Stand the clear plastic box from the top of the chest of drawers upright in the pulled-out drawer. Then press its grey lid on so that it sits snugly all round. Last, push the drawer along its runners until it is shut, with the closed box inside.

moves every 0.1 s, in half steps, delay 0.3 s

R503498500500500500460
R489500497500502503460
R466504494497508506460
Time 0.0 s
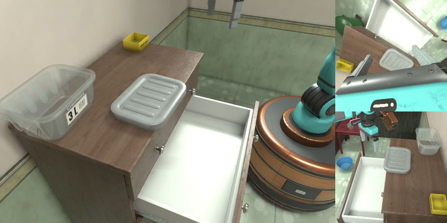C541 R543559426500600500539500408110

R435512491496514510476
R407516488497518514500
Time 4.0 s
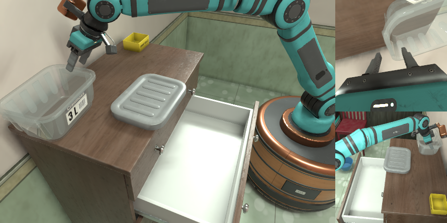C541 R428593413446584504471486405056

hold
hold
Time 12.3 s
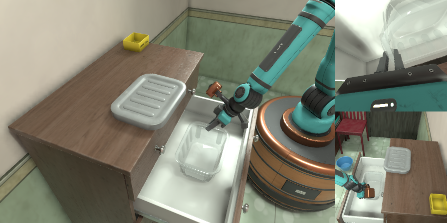C541 R549679431446584509462486408017

R501498501
hold
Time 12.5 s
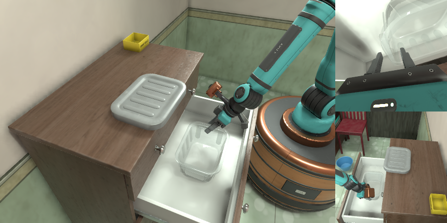C541 R549679431446584509462486408050

hold
hold
hold
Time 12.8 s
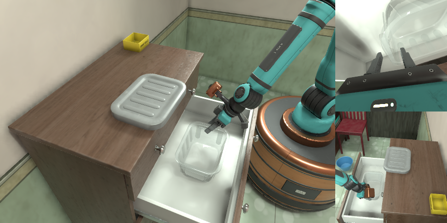C541 R549679431446584509462486409050

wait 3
R506476500
R510452499
R511416497
R507396496501500499500
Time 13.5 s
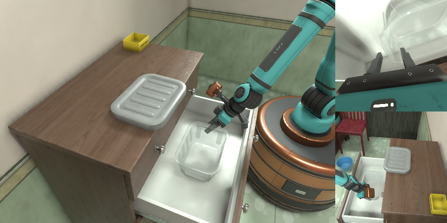C541 R549679431446584509462486409050

R497380494
R486376494503502497500
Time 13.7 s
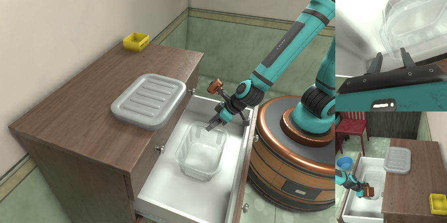C541 R550674431446584509462486409050

R477374494504502496500
R475374494504502496500
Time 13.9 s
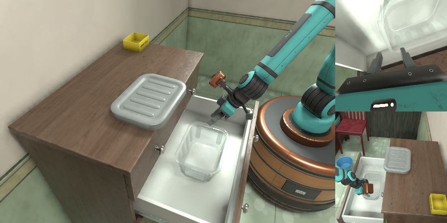C541 R550664430446584510462486408050

R472374494504500496500
R468374495506502497500
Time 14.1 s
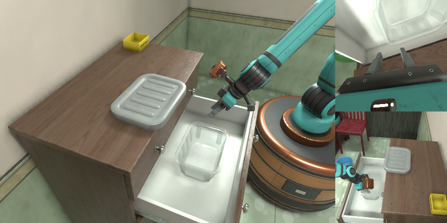C541 R548652430447584511461487409050

R459378495506502497500
R449382497504502496500
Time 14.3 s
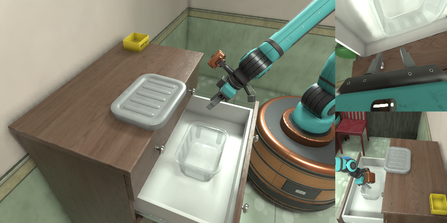C541 R546641429449585512461489409050

R436390501504502496500
R422398503
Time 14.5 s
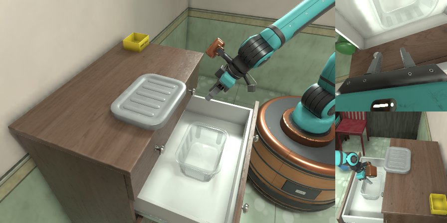C541 R543629429450585514460491409050

R411412506506502497500
R402422509506502497500
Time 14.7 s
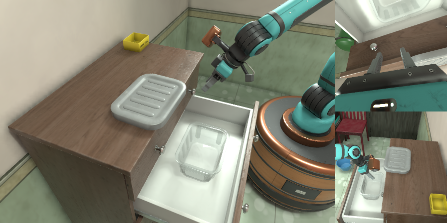C541 R538618428451586515460493409050

R395436510506502497500
R395448510504502499500
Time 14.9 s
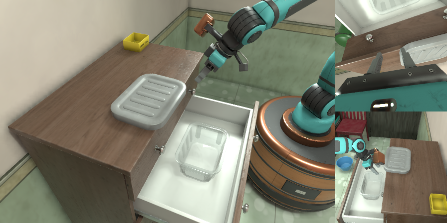C541 R532611428452586516459494409050

R409464510504502499500
R431476509
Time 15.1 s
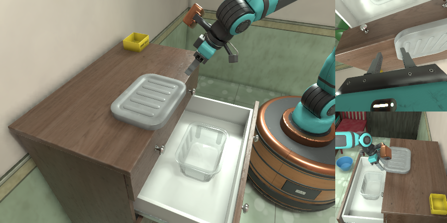C541 R523604429453587518459497409050

R463486505
R486492503
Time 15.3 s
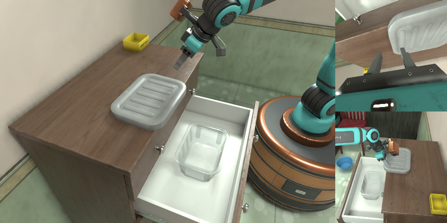C541 R511598430455587520458499409050

hold
hold
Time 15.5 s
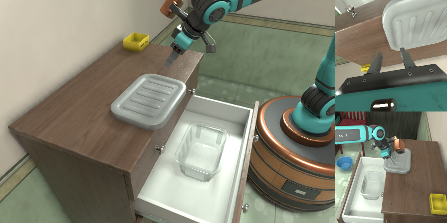C541 R504596431455587521458500409050

hold
R500514503
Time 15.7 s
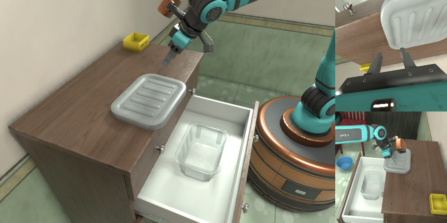C541 R503596431455587521458500409050

R496532504
R491554506
R489562506
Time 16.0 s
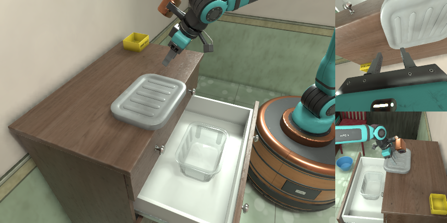C541 R503596431455587521458500409050

R491560506
R493548504
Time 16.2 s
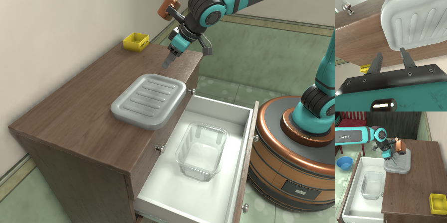C541 R503600431455587521458500409050

R496532504
R497522503
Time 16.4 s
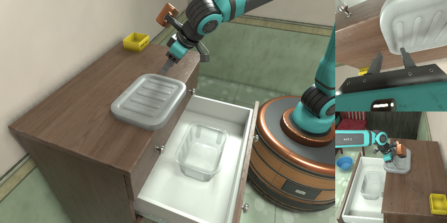C541 R501606432455587521458500409050

R499516501
R500512500
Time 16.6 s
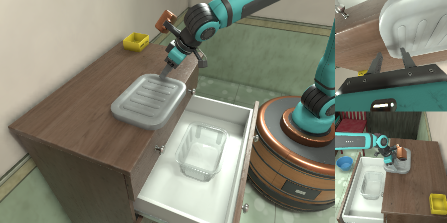C541 R501610432455587521458500409050

R500508500
hold
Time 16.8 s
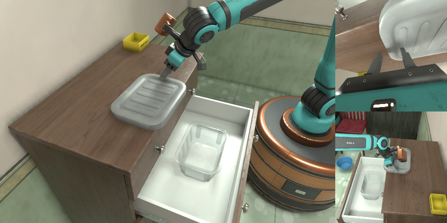C541 R500613433455587521458500409050

hold
R501498501500500500460
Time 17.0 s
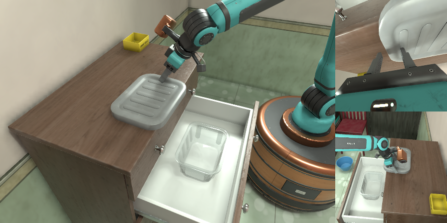C541 R500614433455587521458500409050

R501498501500500500460
R501498501501500499460
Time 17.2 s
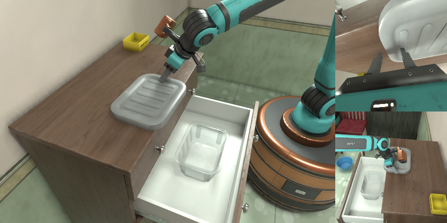C541 R500614433455587521458499409050

R503498500500500500477
hold
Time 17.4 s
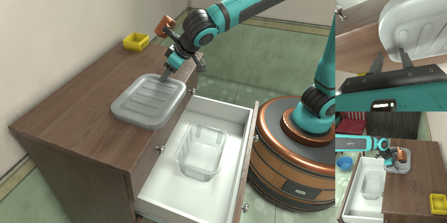C541 R500614433455587521458499409034

R501500499500500500500
hold
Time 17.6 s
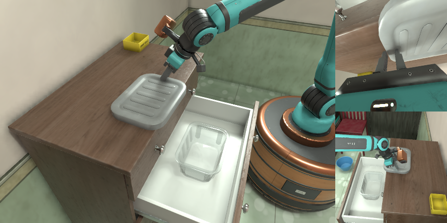C541 R500614433455587521458500409021

hold
hold
R508476500
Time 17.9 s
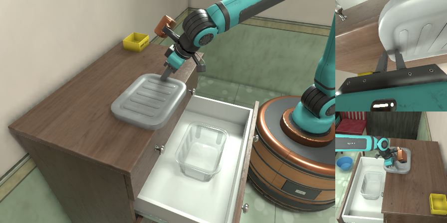C541 R500614433455587521458500409021

R517454500
R545432498497498500500
R575432494494498497500
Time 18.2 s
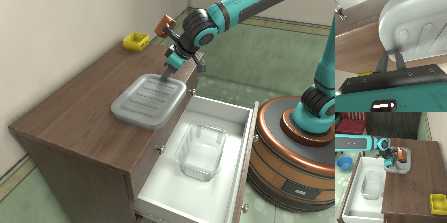C541 R500614433455587521458500409021

R605450490492498497500
R622474487492498497500
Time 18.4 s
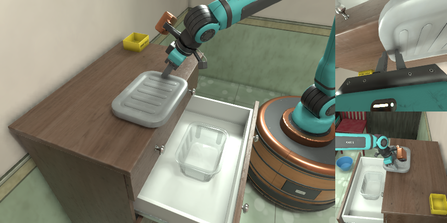C541 R502610433455587521458500409021

R629494486492498497500
R630504487492498494500
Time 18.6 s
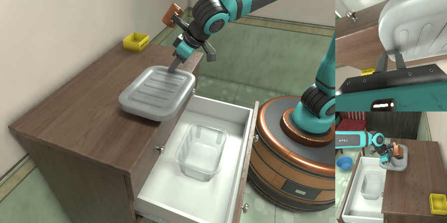C541 R509603432456588519459499409021

R626520489490498493500
R620540491490498493500
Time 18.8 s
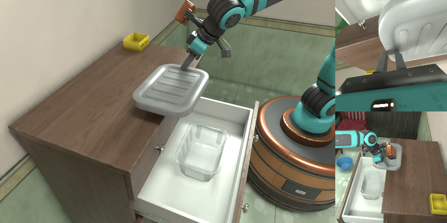C541 R521602431456588517459497409021

R603568494492498494500
R581592499494498497500
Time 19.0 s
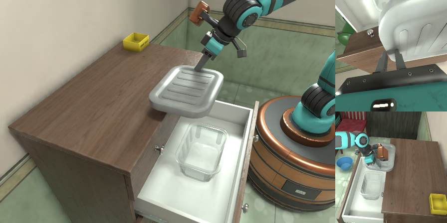C541 R533603430458589514460496408021

R555612505496498499500
R534620509496498499500
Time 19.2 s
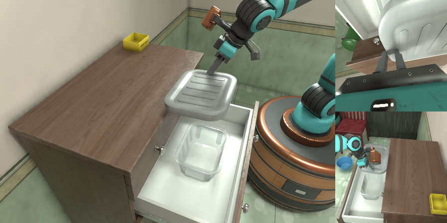C541 R541605429459590512460494408021

R520624509
R510622510497500497500
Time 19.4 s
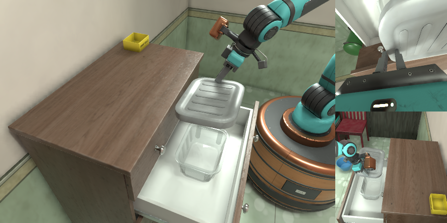C541 R551616429460591510461493408021

R501610510
R493596513
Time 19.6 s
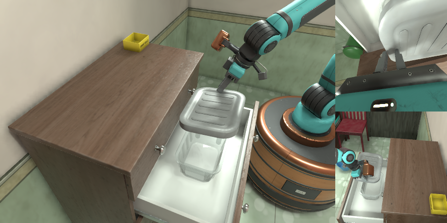C541 R553628430460591509461492408021

R484586513
R479580513
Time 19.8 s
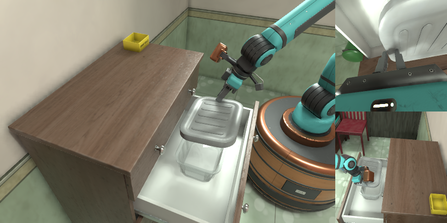C541 R554640431461592508461492408021

R477566511
R482548510499500501500
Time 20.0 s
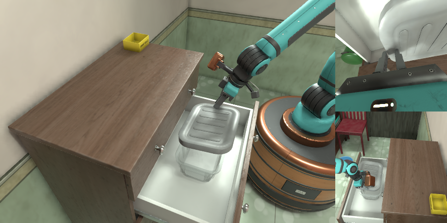C541 R553649432461592508461492408021

R490526504
hold
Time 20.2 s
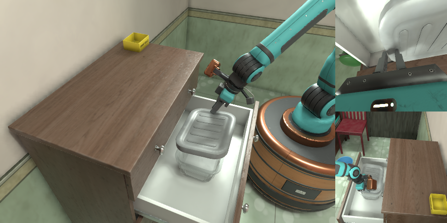C541 R551657433462592508461492408021

hold
hold
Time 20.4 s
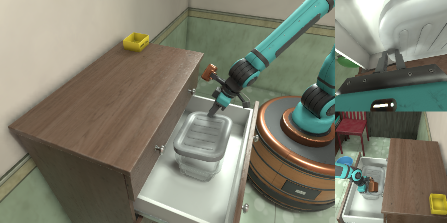C541 R549661434461592508461492408021

R501506501
R501516501
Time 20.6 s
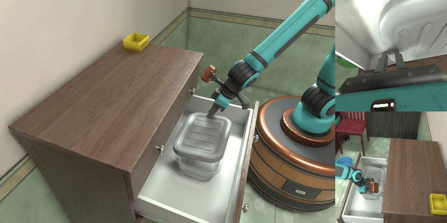C541 R549662434461592508461491408021

R501524501
R501522499
R501518499
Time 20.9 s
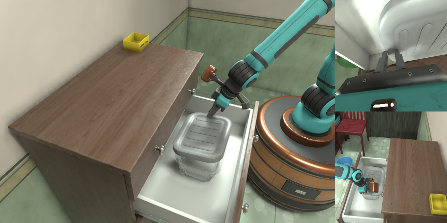C541 R549662434461592508461491408021

R501514499
R504508496
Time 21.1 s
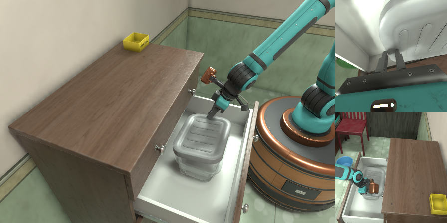C541 R549665434461592508461492408021

R506502492
R507498485
